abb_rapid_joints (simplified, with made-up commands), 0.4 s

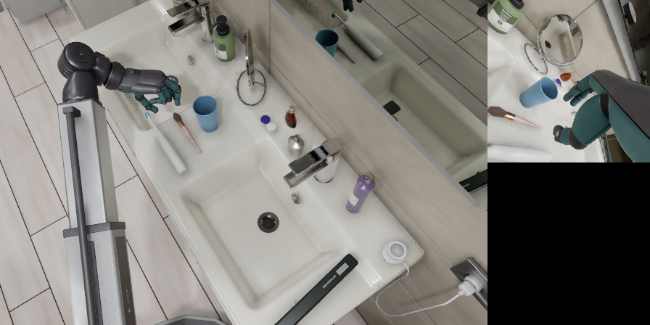R joints -15 108 235 126 108 -119, 725 25 165, -18 -28 -94, 38 -90 20, 45, tips 15 18 122, 24 77 123, 6 78 123, -9 32 78, -19 33 70. Torso joints 518. Camera 166 -280 985, 44 10 -89, 10 -99 -6
MoveAbsJ [-15.0,108.4,235.5,126.5,108.2,-119.4], v10, fine, tool0;
g_MoveTo 44.9;
Set_thumb [15.5,17.6,122.0];
Set_index [23.7,77.2,123.1];
Set_middle [6.4,77.8,122.7];
Set_ring [-8.7,31.6,78.4];
Set_little [-18.5,32.7,70.3];
Set_torso [518.4];

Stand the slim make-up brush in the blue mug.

MoveAbsJ [-15.3,102.6,244.6,128.5,104.0,-130.4], v200, fine, tool0;
Set_thumb [15.4,17.6,122.0];
Set_index [23.8,77.4,123.1];
Set_middle [6.4,77.6,122.9];
Set_ring [-8.7,31.8,77.8];
Set_little [-18.2,32.9,70.7];
